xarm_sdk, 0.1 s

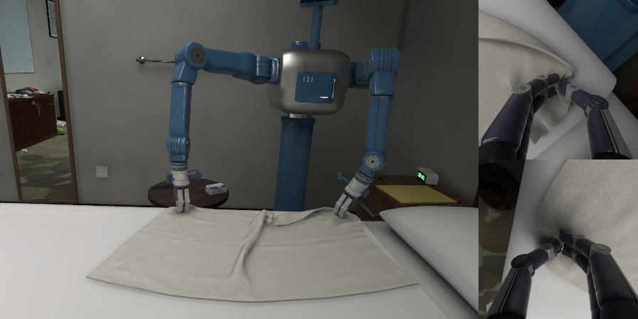R 405 -512 600, 5 3 -100, 90 44 6, 0, tips 0 -4 145, 12 11 147, -12 11 147. L 416 80 606, -19 -32 -93, -70 70 -10, 0, tips 0 10 147, 12 -6 148, -12 -7 148. Camera 1496 -355 1101, -96 4 -27, 3 100 5
right.set_servo_cartesian([405.1, -512.4, 599.8, 176.5, -0.4, 116.0])
right.set_gripper_position(0)
right.move_thumb(0.0, -4.1, 145.3)
right.move_index(11.5, 11.4, 146.8)
right.move_middle(-11.5, 11.0, 146.7)
left.set_servo_cartesian([415.7, 80.1, 606.0, -173.7, -20.9, -137.4])
left.set_gripper_position(0)
left.move_thumb(0.0, 9.7, 146.7)
left.move_index(11.5, -6.0, 147.7)
left.move_middle(-11.5, -6.7, 147.9)

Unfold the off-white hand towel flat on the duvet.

right.set_servo_cartesian([403.7, -513.6, 604.3, 176.7, -0.5, 115.9])
right.move_thumb(0.0, 19.4, 130.9)
right.move_index(11.5, -9.3, 137.3)
right.move_middle(-11.5, -9.3, 137.4)
left.set_servo_cartesian([416.5, 79.9, 610.6, -173.7, -20.9, -137.4])
left.move_thumb(0.0, -18.3, 130.1)
left.move_index(11.5, 16.0, 135.9)
left.move_middle(-11.5, 15.8, 135.5)
